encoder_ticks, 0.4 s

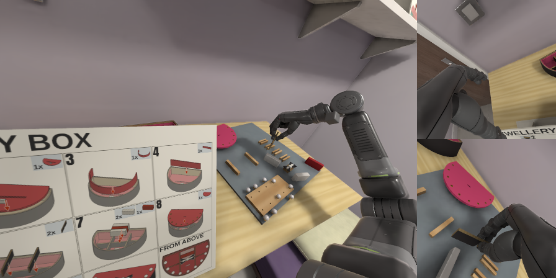R joints 143 105 -88 91 100 -88 -24, 392 -595 119, 8 1 -100, 97 23 8, 0, tips 14 40 125, 23 53 126, 7 55 125, -10 43 56, -22 41 51. L joints 150 17 -67 69 86 -115 51, 511 84 405, 0 0 -100, -100 0 0, 96, tips 15 12 123, 23 -106 124, 6 -106 125, -10 -40 67, -21 -39 60. Torso joints 95. Base. Head -38 22. Camera 230 -60 388, 57 -57 -59, -59 -78 19
3672,3240,1052,3088,3185,1045,1773,0,14,40,125,23,53,126,7,55,125,-10,43,56,-22,41,51,3759,2247,1288,2831,3022,742,2633,96,15,12,123,23,-106,124,6,-106,125,-10,-40,67,-21,-39,60,95,0,0,2048,1611,2300

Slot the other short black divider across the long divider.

3627,3133,1011,3120,3297,1109,1736,0,17,60,116,21,41,121,5,47,121,-10,44,56,-21,41,52,3760,2247,1288,2831,3022,742,2633,96,15,12,123,23,-106,124,5,-106,125,-10,-40,66,-21,-39,60,95,0,0,2048,1611,2300
